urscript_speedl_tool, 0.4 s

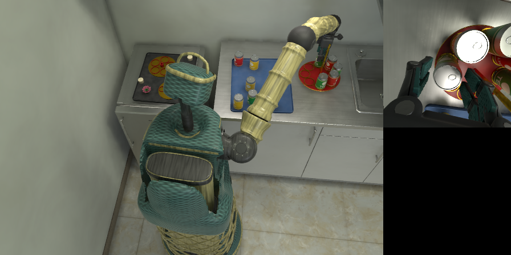R 646 1499 1458, 0 100 0, -21 0 -98, 66. Base. Camera 1602, -6 83 55, 100 8 0

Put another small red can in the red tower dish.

speedl(in_tool([0.001, 0.001, -0.036, 0.00, 0.00, 0.00]), a=5)
rq_move(105)
set_base([0.000, 0.000, 0.000])
